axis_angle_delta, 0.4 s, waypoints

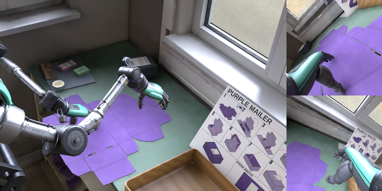R 662 -136 182, 2 11 -99, 96 -28 -1, 70, tips 15 6 125, 21 91 126, 4 93 125, -12 92 122, -28 93 108. L 440 35 19, 9 -1 -100, -99 10 -9, 96, tips 15 13 123, 21 -106 124, 4 -107 125, -13 -107 122, -28 -104 102. Base. Camera -32 -1057 1141, 45 64 -62, 83 -55 5

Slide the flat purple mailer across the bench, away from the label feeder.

right position: -0.1 0.0 0.0; gripper: 6.9; thumb: 0.0 -0.2 0.0; index: 0.0 -0.1 0.0; middle: 0.0 -0.3 0.0; ring: 0.0 -0.2 0.0; little: 0.0 -0.1 0.1
left position: -0.5 0.0 0.7; rotation: -0.03 -1.00 -0.01 15.8; thumb: 0.0 -0.1 0.0; middle: 0.0 0.0 0.0
base: 0.0 0.0 0.0
